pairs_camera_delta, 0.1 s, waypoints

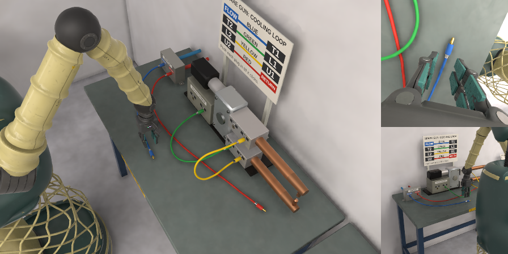R -178 53 1557, -2 63 78, -91 32 -27, 36. Camera 1321, 1 -63 -78

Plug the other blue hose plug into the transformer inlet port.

position x=+0 y=+19 z=+7 rotation rx=-0.5 ry=+1.0 rz=+1.2
